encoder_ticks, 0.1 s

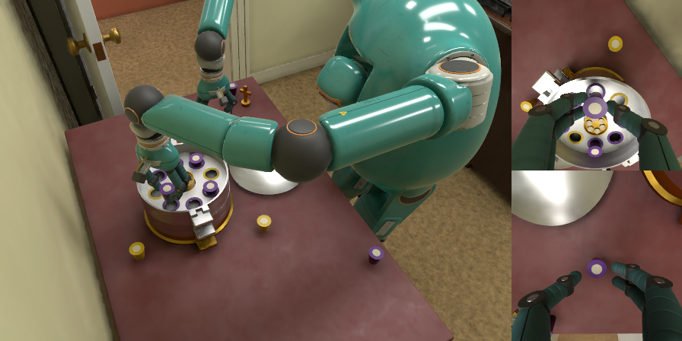R joints 92 53 -97 105 89 -66 52, 427 -151 863, 0 0 -100, 95 32 0, 43, tips 0 -30 145, 12 29 147, -12 30 147. L joints 94 43 -82 69 -83 83 12, 563 156 953, 0 0 -100, 85 -53 0, 25, tips 0 21 145, 12 -21 146, -12 -21 147. Torso joints 487. Base. Camera 469 762 1680, -11 -65 -75, -99 17 0
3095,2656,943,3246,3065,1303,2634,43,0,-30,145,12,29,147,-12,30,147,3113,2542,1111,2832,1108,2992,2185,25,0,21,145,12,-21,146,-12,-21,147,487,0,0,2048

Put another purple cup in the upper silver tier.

3081,2646,939,3236,3051,1312,2636,42,0,-30,145,12,29,147,-12,29,147,3101,2518,1101,2802,1103,2993,2174,10,0,18,144,12,-18,145,-12,-19,146,487,0,0,2048
